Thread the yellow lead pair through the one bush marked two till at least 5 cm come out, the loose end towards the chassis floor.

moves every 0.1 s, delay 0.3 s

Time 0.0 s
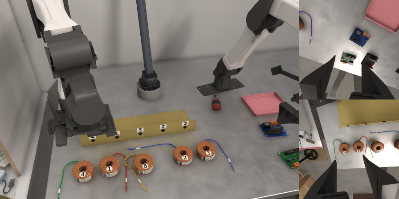C538 R463613363500600502594499534075 L606622384499600501594501533075

hold
R502502500500496500500
R505506501501489500500
R511511501501477500500
R518516501502465500500
R523519501501455499500
R526520501501450499500
R528520501501446499500
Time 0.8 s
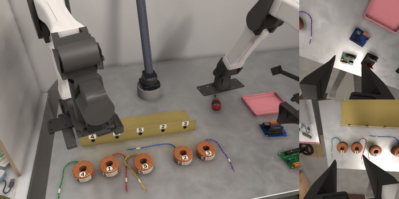C538 R466615363500600502585499553075 L606622384499600501594501533075

R528521501501445499500
R528521502501445499500
R529520502502446499500
R530521502502445499500
R528522502502445498500
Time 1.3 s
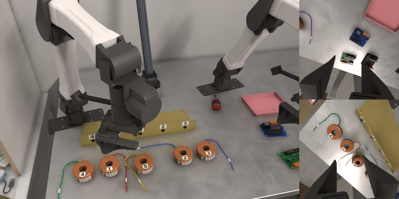C538 R477623363500600502522498598075 L606622384499600501594501533075

R527522503501445498500
R527521503501447498500
R525521503501454499500
R519522503502464500500
R512520503502476500500
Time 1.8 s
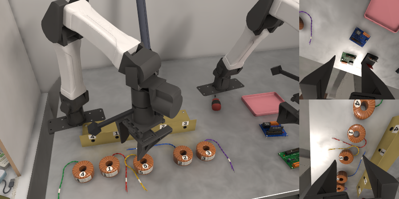C538 R491631363501600503435498576075 L606622384499600501594501533075

R506516503501487500500
R503511503501494500500
R501507503
hold
hold
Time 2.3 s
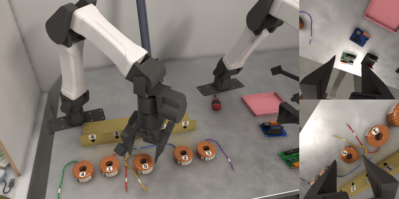C538 R499639363501600504405500531075 L606622384499600501594501533075

R500506503501500501500
R500508504
R499512505
R499515505
R499517504502501501500
R499517503
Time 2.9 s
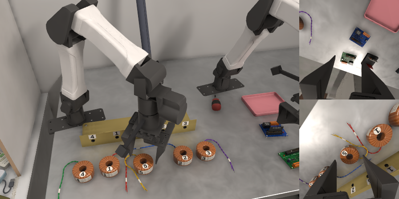C538 R500641364501600504405500530075 L606622384499600501594501533075

R499514503501500500500
R499511503
hold
hold
R499504503
